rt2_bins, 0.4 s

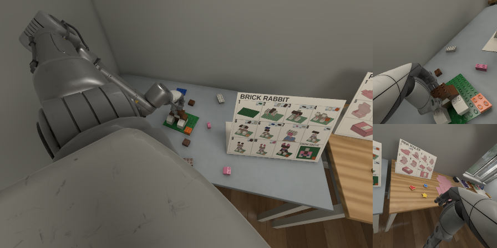R 588 -381 355, 0 0 -100, 100 -2 0, 104, tips 9 -10 133, 25 112 135, 7 113 135, -11 113 131. L 378 543 89, 0 0 -100, -87 -49 0, 25, tips 15 -31 134, 25 -72 135, 8 -72 135, -11 -46 60. Base. Head 55 55. Camera 95 60 767, 33 47 -82, 82 -57 0

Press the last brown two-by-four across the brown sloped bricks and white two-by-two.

0 128 128 128 128 128 128 0 128 128 128 128 128 128 128 128 128 128 128 128 126 128 128 128 128 128 230 128 128 128 128 128 128 128 128 128 128 128 128 128 128 128 128 128
